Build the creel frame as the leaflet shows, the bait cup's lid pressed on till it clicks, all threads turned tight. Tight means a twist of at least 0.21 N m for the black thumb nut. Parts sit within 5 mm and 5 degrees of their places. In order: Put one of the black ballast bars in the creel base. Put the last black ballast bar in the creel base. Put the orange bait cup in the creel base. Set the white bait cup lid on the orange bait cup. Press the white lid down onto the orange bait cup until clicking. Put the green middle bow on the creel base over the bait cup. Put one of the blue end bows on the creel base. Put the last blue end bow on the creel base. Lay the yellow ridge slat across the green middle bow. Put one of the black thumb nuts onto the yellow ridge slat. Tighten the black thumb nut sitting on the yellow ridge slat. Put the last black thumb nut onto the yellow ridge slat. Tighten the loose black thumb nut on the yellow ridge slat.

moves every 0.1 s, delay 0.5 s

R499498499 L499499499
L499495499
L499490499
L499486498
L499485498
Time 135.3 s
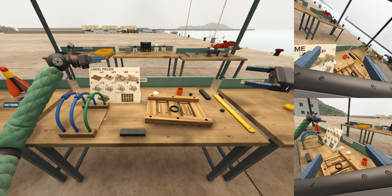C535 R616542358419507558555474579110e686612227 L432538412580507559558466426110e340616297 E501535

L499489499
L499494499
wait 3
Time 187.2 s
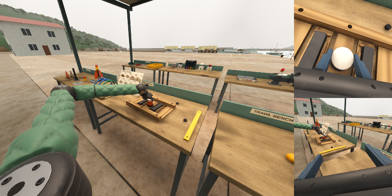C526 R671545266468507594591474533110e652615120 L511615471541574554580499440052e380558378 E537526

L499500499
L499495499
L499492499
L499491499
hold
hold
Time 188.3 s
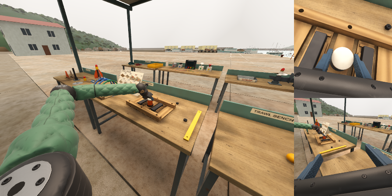C526 R671545266468507594591474533110e652615119 L511613470541574553580500440052e380558377 E537526

hold
hold
hold
hold
hold
L500498499
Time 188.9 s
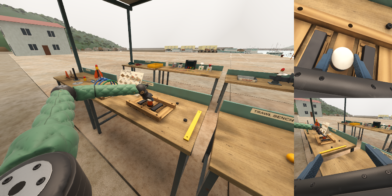C526 R671545266468507594591474533110e652615119 L511615470541574553580500439052e380558377 E537526

hold
L500498499
L500498499
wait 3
L500486499e505494502
L498474500
L486466506
L471468512501500499500
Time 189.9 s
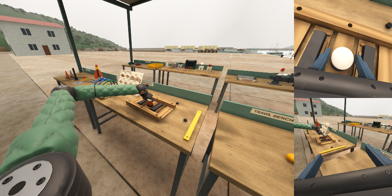C526 R671545266468507594591474533110e652615119 L511615470541574553579500439063e380558377 E537526

L457471519502499499500
L452478521503500498500
L448483524503500498500
L449485524503500498485
L450484524502500498500
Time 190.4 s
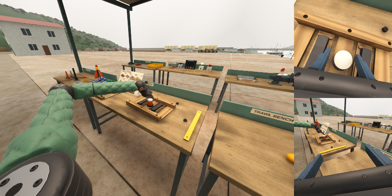C526 R671546266468507594591474533110e652616119 L508606472541574553579500439063e379556376 E537526

L449484523502500498500
L449484523503500498500
L449484523503500498500
L450484522503499498500
L450484522
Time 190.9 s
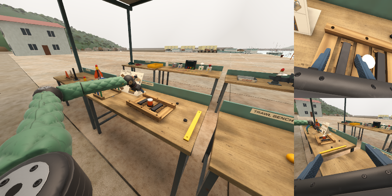C526 R671545266468507594591474533110e652616119 L483596483543570556579500439063e368557367 E537526

L449484523503500499500
L449483523503500498500
L451484522503500498500
L451483522503500498500
L449483523
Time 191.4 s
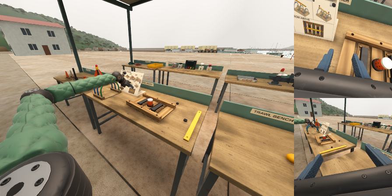C526 R671545266468507594591474533110e652615119 L458589495546566559580499440048e360557360 E537526

L449483523503499498500
Re502498501 L449484523503499498500e506495506
L449483522503500498500
L446481524503500499500
L443483525503499498500
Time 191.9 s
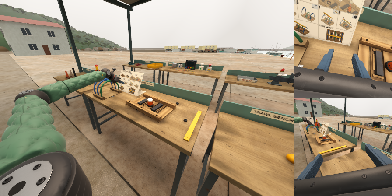C526 R671545266468507594591474533110e652615119 L432581508548562562579500439048e357557357 E537526

L452489522503500498500
L453492521
L462494517502500499500
L472496512502499499500
L485497505
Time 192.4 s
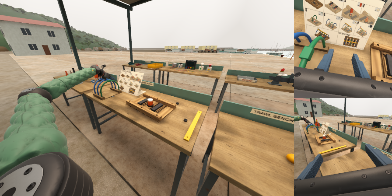C526 R672545266468507594591474533110e653616120 L405574520550558565579500439048e359556359 E537526

hold
hold
hold
hold
hold
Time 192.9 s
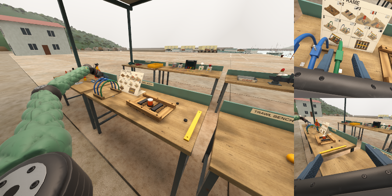C527 R672545266468507594591474533110e652616119 L385572529551554567579499439048e368554367 E537526

L503506503
L506515508
L510525512500500501500
L510528513
L509524510
L506516506
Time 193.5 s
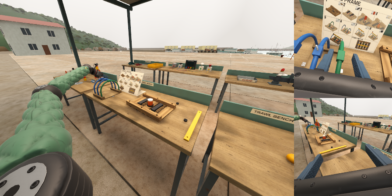C526 R672545266468507594591474533110e652616119 L385572529551554567580500440048e368554367 E537526

L503507502
L503503501
hold
hold
hold
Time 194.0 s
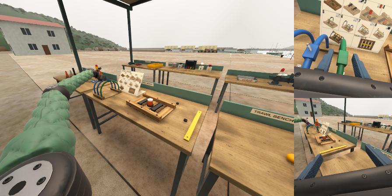C527 R672545266468507594591474533110e652616119 L389584535551555567580500439048e375557373 E537526

L500497498500500500460
L500497498500500500460
L500497498500500500460
L501497498500500500477
hold
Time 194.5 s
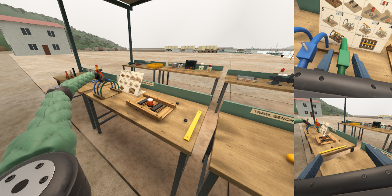C527 R672545266468507594591474533110e652616119 L390587537550555567580500440048e377558374 E537526

hold
hold
hold
hold
hold
